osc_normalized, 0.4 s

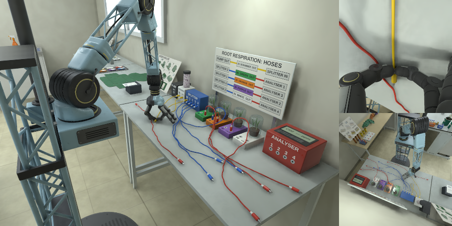R 541 289 5, -2 -10 -99, 73 -68 5, 0, tips 0 -15 158, 30 119 162, 0 8 160, -30 119 161. Base. Camera -23 -838 659, 46 78 -43, 86 -51 0

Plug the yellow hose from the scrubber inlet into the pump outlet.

[0.000, -0.001, 0.095, 0.000, 0.000, 0.000, 1.00, 0.000, -0.030, 0.019, 0.000, -0.013, 0.008, 0.000, 0.054, 0.037, 0.000, -0.042, 0.031, 0.000, 0.000, 0.000]
